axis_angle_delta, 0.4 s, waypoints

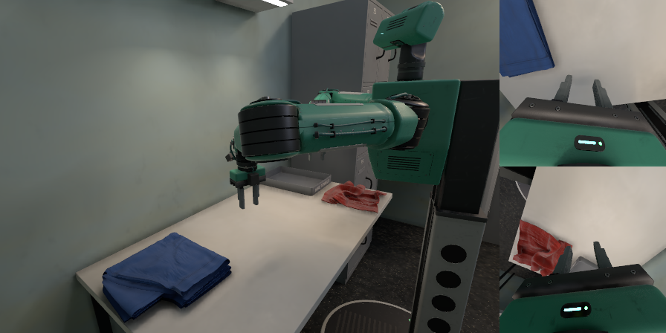R 364 -104 266, 1 1 -100, 84 55 1, 43. L 488 297 200, 0 0 -100, -52 -85 0, 42. Base. Camera 94 1012 572, 45 -84 -29, -89 -46 -4

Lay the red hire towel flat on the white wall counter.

right position: 0.0 0.0 0.0; rotation: -0.94 0.28 -0.18 0.1
left position: 0.0 0.0 0.0; rotation: -1.00 0.08 -0.04 0.1
base: -5.0 -0.7 -7.8
